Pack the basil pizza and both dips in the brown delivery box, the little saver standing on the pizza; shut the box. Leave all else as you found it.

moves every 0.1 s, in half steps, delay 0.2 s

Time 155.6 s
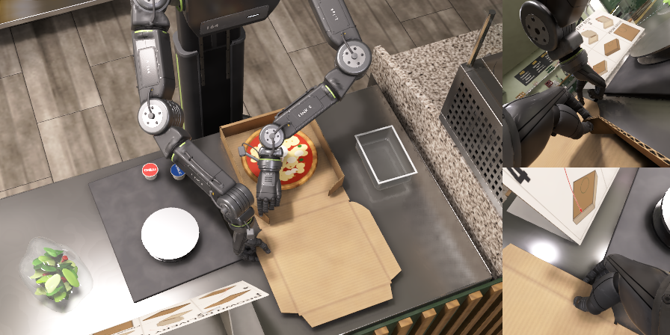C558 R515929446574566488434570474014t513521604i513559606m505537562r492534555l482533550e450873516 L515923474498593463507537592000t510465603i516457605m505462552r491464547l482465543e574865557

hold
R501498503i500497499
Li501514494
hold
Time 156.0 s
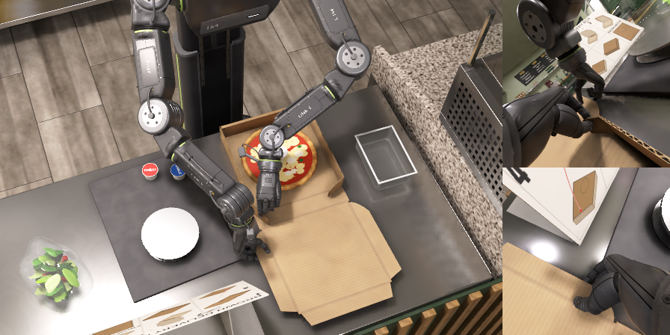C558 R515928446574566488434570474015t513521604i513559605m505537562r492534555l482533550e450873516 L515924474498593463507537592000t510465604i515456605m505462552r491464547l482465543e573866557

Ri500497500 Lt508491497i501510496
Lt501497499i498503499
L499500504t499501500i498499500
Lt500502500i499499500
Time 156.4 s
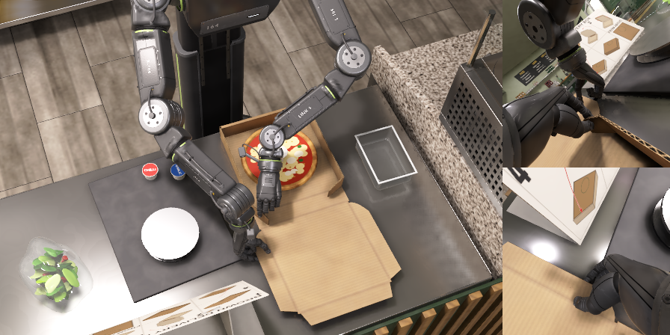C558 R515929446574566488434570474014t513521604i512559605m505537562r492534555l482533550e450873516 L515924474498593463507537592000t511465604i517457606m505462552r491464547l482465543e573866557

Ri501496500 Lt501502500i500498499
Lt501503500i499498499
Lt502507500i499493499m500501502r500500501l500500501
Ri500497499 Lt503514500i498487500m500500505r500502503l500502502
